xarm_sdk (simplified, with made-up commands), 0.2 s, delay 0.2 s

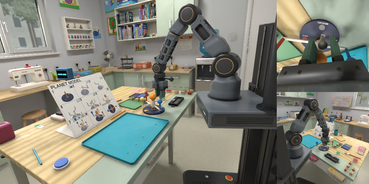R 399 -178 101, 0 0 -100, -77 64 0, 31. Base. Camera 349 844 437, 18 -94 -28, -98 -17 -8
arm.set_servo_cartesian([398.5, -178.0, 101.2, 180.0, 0.2, -129.9])
arm.set_gripper_position(282)
base.move(0.0, 0.0, 0.0)

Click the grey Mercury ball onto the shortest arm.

arm.set_servo_cartesian([395.8, -175.9, 117.2, 180.0, 0.2, -129.9])
base.move(-0.1, 0.0, 0.0)
